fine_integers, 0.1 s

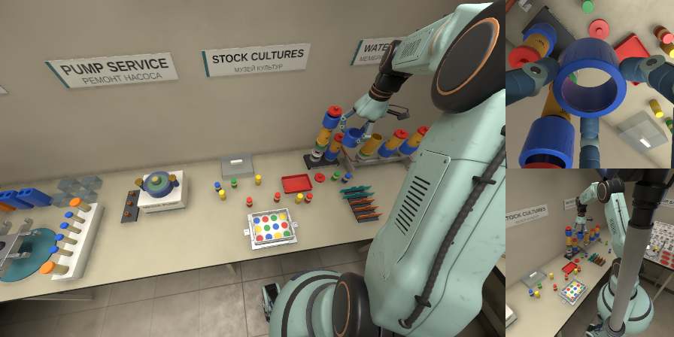R 474 -237 298, 0 1 -100, -32 95 1, 55, tips 0 -36 146, 31 17 146, -30 17 146. Base. Head -9 54. Camera 41 199 770, 58 -9 -81, -15 -99 0
47430,-23722,29761,-5148,30936,176,5459,0,-3563,14648,3060,1730,14621,-3046,1744,14588,0,0,0,-1500,9501

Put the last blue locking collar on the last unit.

48949,-28645,31762,-7474,30409,-10,3998,0,-2799,14473,2060,1150,14370,-2060,1214,14332,0,-11,0,-1493,9500
